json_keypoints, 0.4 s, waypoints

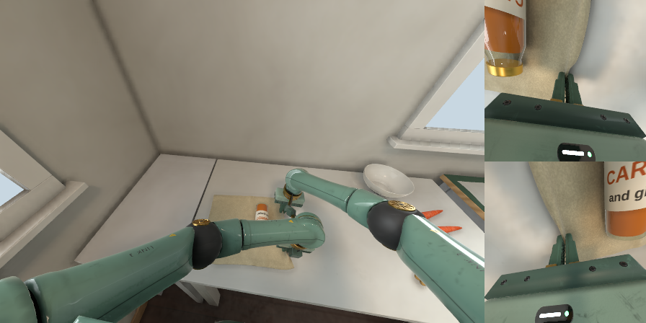R 550 -114 15, -1 10 -100, 0 100 10, 4. L 388 -119 16, 11 10 -99, 0 -99 -10, 4. Base. Head 8 42. Camera 137 12 660, 74 10 -67, 14 -99 0
{"right": {"points": [550.8, -126.0, 134.3, 550.2, -126.2, 13.7, 550.2, -102.0, 16.2]}, "left": {"points": [374.7, -131.5, 134.6, 387.8, -131.2, 14.7, 387.8, -107.0, 17.2]}, "base": [0.0, 0.0, 0.000], "head": [0.138, 0.733]}

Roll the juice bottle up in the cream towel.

{"right": {"points": [549.9, -117.8, 162.2, 549.7, -115.3, 41.8, 549.7, -95.5, 43.9]}, "left": {"points": [374.5, -122.2, 161.0, 387.4, -119.9, 41.3, 387.3, -100.1, 43.4]}, "base": [-0.1, 0.0, 0.000], "head": [0.140, 0.732]}
